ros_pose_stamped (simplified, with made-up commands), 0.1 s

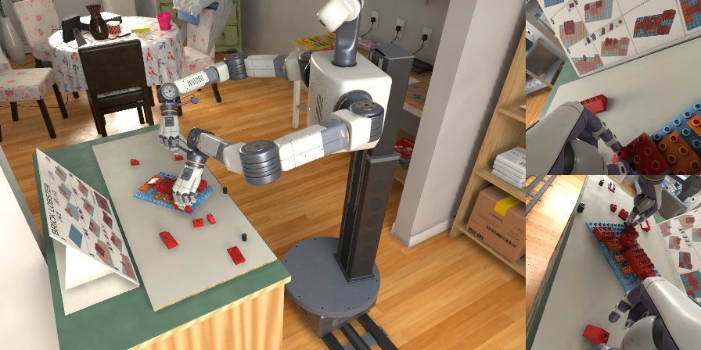R 609 -229 53, 0 0 -100, 10 100 0, 16, tips 15 24 125, 15 69 126, 6 43 74, -10 40 66, -21 39 60. L 601 106 43, -2 2 -100, -65 -76 0, 3, tips 17 -33 124, 18 -58 126, 6 -45 63, -10 -43 56, -22 -42 51. Base. Camera 582 1146 888, -18 -79 -58, -97 23 -1
right_pose: {position: {x: 0.6087, y: -0.2289, z: 0.0525}, orientation: {x: 0.049, y: 0.999, z: 0.000, w: 0.000}}
right_gripper: {position: 0.0164}
right_thumb: {thumb_x: 0.0149, thumb_y: 0.0244, thumb_z: 0.1245}
right_index: {index_x: 0.0149, index_y: 0.0685, index_z: 0.1258}
right_middle: {middle_x: 0.0064, middle_y: 0.0432, middle_z: 0.0743}
right_ring: {ring_x: -0.0096, ring_y: 0.0402, ring_z: 0.0664}
right_little: {little_x: -0.0213, little_y: 0.0390, little_z: 0.0598}
left_pose: {position: {x: 0.6005, y: 0.1063, z: 0.0426}, orientation: {x: -0.937, y: 0.349, z: 0.011, w: 0.005}}
left_gripper: {position: 0.0030}
left_thumb: {thumb_x: 0.0173, thumb_y: -0.0334, thumb_z: 0.1244}
left_index: {index_x: 0.0182, index_y: -0.0581, index_z: 0.1257}
left_middle: {middle_x: 0.0065, middle_y: -0.0448, middle_z: 0.0628}
left_ring: {ring_x: -0.0099, ring_y: -0.0427, ring_z: 0.0559}
left_little: {little_x: -0.0216, little_y: -0.0416, little_z: 0.0512}
base: {forward: 0.0000, left: 0.0000, turn_left: 0.000}

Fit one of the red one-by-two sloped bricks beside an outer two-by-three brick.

right_pose: {position: {x: 0.6089, y: -0.2287, z: 0.0522}, orientation: {x: 0.049, y: 0.999, z: 0.000, w: 0.000}}
right_gripper: {position: 0.0166}
right_thumb: {thumb_x: 0.0148, thumb_y: 0.0243, thumb_z: 0.1245}
right_index: {index_x: 0.0146, index_y: 0.0687, index_z: 0.1257}
right_middle: {middle_x: 0.0064, middle_y: 0.0432, middle_z: 0.0747}
right_ring: {ring_x: -0.0096, ring_y: 0.0402, ring_z: 0.0666}
right_little: {little_x: -0.0210, little_y: 0.0393, little_z: 0.0599}
left_pose: {position: {x: 0.6005, y: 0.1063, z: 0.0386}, orientation: {x: -0.937, y: 0.349, z: 0.012, w: 0.005}}
left_gripper: {position: 0.0000}
left_thumb: {thumb_x: 0.0186, thumb_y: -0.0522, thumb_z: 0.1176}
left_index: {index_x: 0.0192, index_y: -0.0397, index_z: 0.1182}
left_middle: {middle_x: 0.0065, middle_y: -0.0448, middle_z: 0.0627}
left_ring: {ring_x: -0.0102, ring_y: -0.0421, ring_z: 0.0561}
left_little: {little_x: -0.0212, little_y: -0.0414, little_z: 0.0517}
